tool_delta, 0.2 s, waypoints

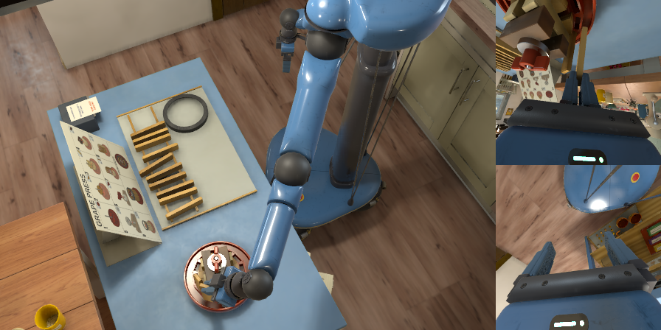R 131 1566 1423, 0 100 0, -7 0 -100, 94. L -132 1377 419, -60 77 20, -31 0 -95, 10. Base. Camera 2355, -2 86 51, 100 2 0

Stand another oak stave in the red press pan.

R500500500 L502497503500500500490 B500500500
